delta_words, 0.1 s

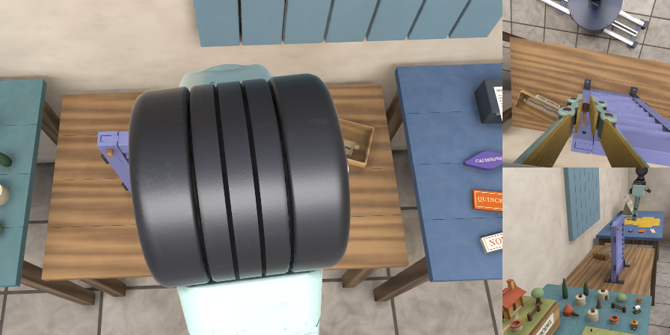R -36 1027 393, 1 99 12, -100 1 -6, 14. Camera 1428, 0 93 37, 100 0 0

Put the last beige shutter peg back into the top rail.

R left 6 up 3 away 12 cw 1 tipleft 1 close 14
